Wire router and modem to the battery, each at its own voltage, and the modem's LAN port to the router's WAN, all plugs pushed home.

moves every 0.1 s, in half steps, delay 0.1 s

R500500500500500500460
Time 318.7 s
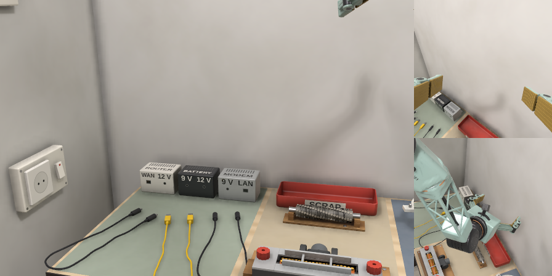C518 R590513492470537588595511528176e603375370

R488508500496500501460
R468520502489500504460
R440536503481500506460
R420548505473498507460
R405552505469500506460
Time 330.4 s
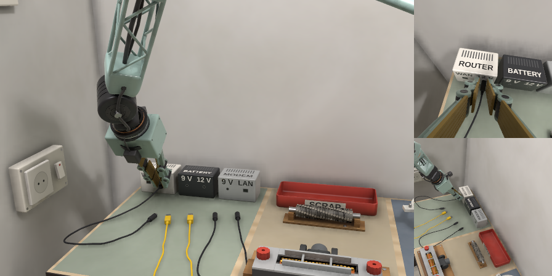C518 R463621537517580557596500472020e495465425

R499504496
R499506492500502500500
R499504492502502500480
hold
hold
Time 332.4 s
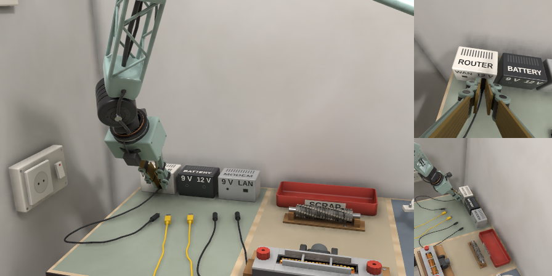C518 R463621536517580558596500471011e495465425

hold
hold
R502500502
R503500504500500500518
R501500504502500500500
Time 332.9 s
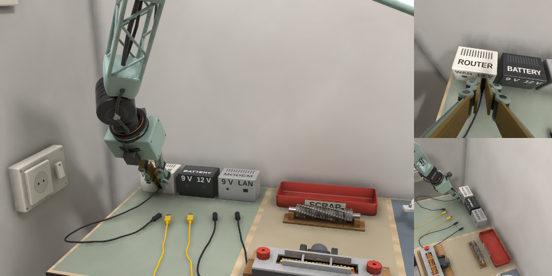C518 R463621536517580557596500471011e495465424

R500500502
hold
hold
hold
R496480491
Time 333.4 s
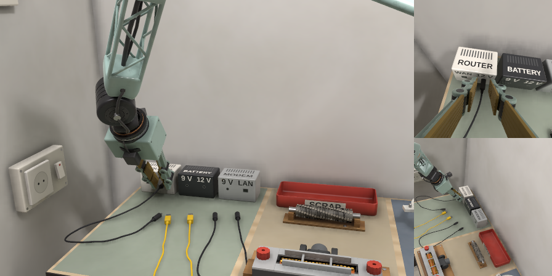C518 R463621536518580558596500471030e495465424

R494460477500500500516
R497452452500496500500
R504464432502492500500
R513486418504488499500
R518506409504484497500
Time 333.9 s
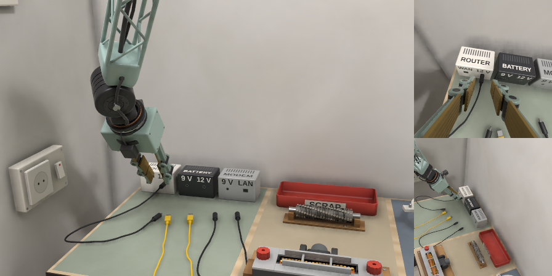C518 R463613525514579560597501476046e495451417

R522518409502482498500
R521518407502484498500
R523518406502484498500
R523520404502484498500
R521516415502486498500
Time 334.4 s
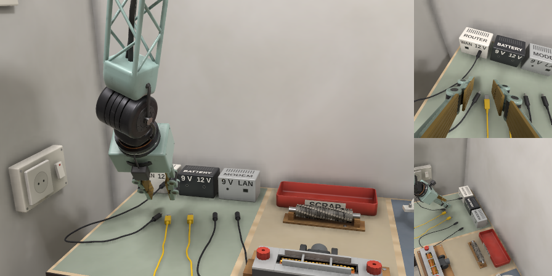C518 R468617500504576565600501492046e493443410

R516512434502488498500
R511512459500492498500
R507506480
hold
hold
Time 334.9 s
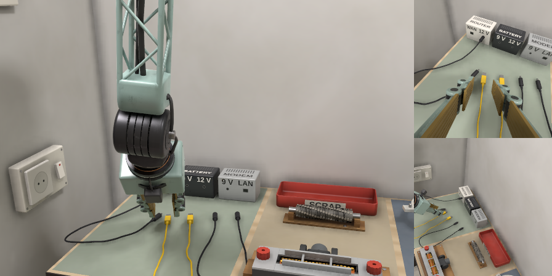C518 R471619487499574567600501501046e492442408

hold
hold
R500510520500500498474
R501518536
R501530538
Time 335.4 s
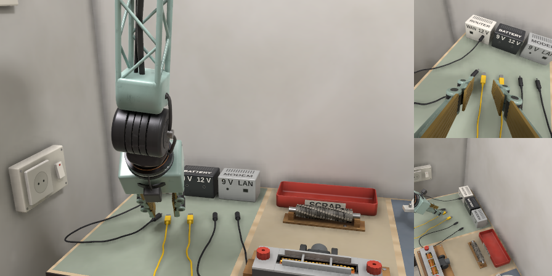C518 R471620490500575566600499500041e492444410

R501530526
R499532518
R500532512
R499516506
R500506502
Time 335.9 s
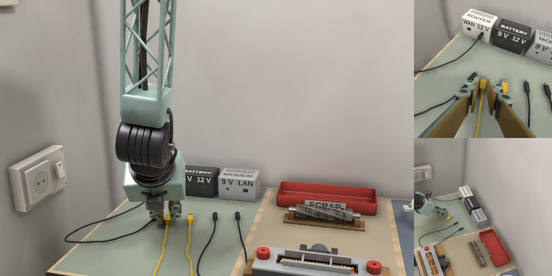C518 R471628496501575566600499500020e492451415

hold
R500502500500500502480
R500500500
hold
hold
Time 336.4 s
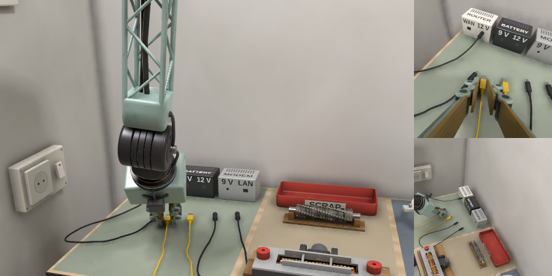C518 R471628496500575566600500500015e492451415

hold
hold
hold
hold
R500476500
R498452502
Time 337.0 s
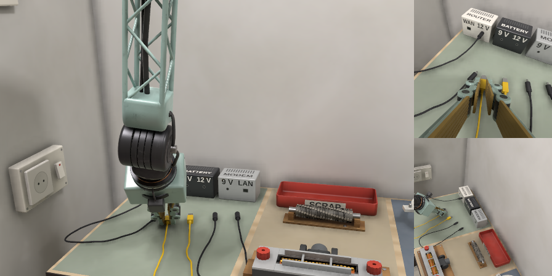C518 R471627496500574567600500500014e492450414

R488436514498504498500
R474442533498510498500
R457464551500516498500
R445484565502520500500
R441500574502520500500
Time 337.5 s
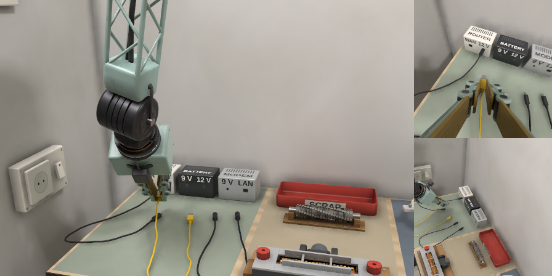C518 R463615506507576565599499490014e492446411

R440500572502520502500
R442500572504520501500
R448502569504518501500
R461508562506516501500
R482516556
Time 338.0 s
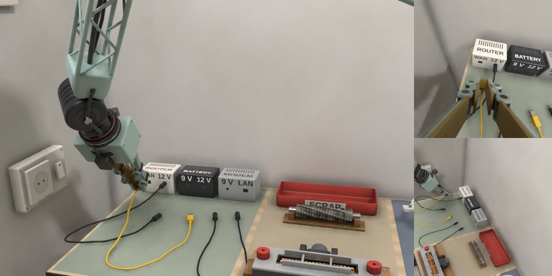C518 R449616524519576561596499471014e484462414

R499524549
R510526543
R511522535502498502500
R508516519
hold
